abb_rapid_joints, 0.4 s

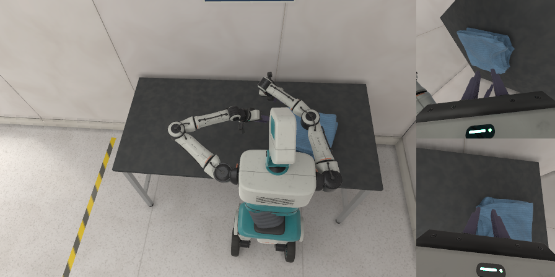R joints 100 -12 -96 41 75 -98 -117, 618 -24 1007, 29 -35 -89, -27 -92 28, 32. L joints 110 56 -99 126 98 -40 66, 436 37 1064, 32 -69 -65, 22 72 -66, 32. Torso joints 347. Base. Camera -566 109 2553, 50 14 -86, 12 -99 -9
T_ROB_R: MoveAbsJ [99.9,-11.9,-95.5,40.7,75.4,-98.1,-117.0], vmax, fine, tool0;
T_ROB_R: g_MoveTo 32.3;
T_ROB_L: MoveAbsJ [109.7,56.2,-99.4,126.4,98.0,-40.1,66.4], vmax, fine, tool0;
T_ROB_L: g_MoveTo 31.7;
Set_torso [346.6];
Set_base [0.0,0.0,0.0];

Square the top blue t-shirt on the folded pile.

T_ROB_R: MoveAbsJ [99.9,-11.8,-95.5,40.8,75.4,-98.1,-117.0], vmax, fine, tool0;
T_ROB_L: MoveAbsJ [110.9,54.3,-98.3,124.8,99.3,-41.9,66.6], vmax, fine, tool0;
Set_base [-0.2,0.0,0.0];
